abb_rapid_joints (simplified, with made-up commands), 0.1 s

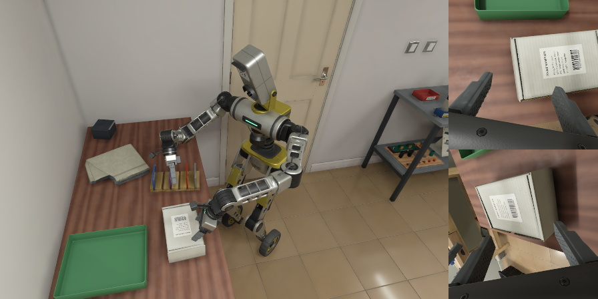R joints 47 25 -26 98 -119 88 72, 541 -100 187, 37 56 -74, -41 -62 -67, 80. L joints 96 29 -94 51 -69 67 -34, 656 177 214, 30 -39 -87, -79 -61 0, 80. Torso joints 380. Base. Camera 1091 673 1159, -58 -50 -64, -67 74 3
T_ROB_R: MoveAbsJ [46.7,24.8,-26.0,97.7,-118.5,87.6,72.4], v10, fine, tool0;
T_ROB_R: g_MoveTo 79.8;
T_ROB_L: MoveAbsJ [96.2,28.9,-94.2,50.9,-69.2,67.0,-33.6], v10, fine, tool0;
T_ROB_L: g_MoveTo 80.2;
Set_torso [379.7];
Set_base [0.0,0.0,0.0];

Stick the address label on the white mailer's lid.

Stop;
